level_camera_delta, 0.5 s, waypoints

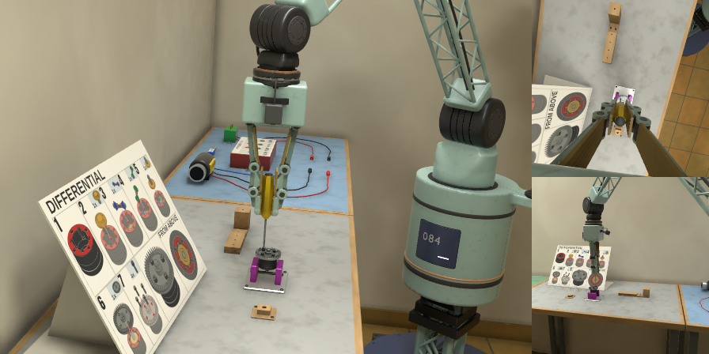R 33 416 1273, 0 100 0, 100 0 -3, 21. Base. Camera 584, 2 28 96, 100 -7 0

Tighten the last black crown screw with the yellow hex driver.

R500499499500408500479 B500500500
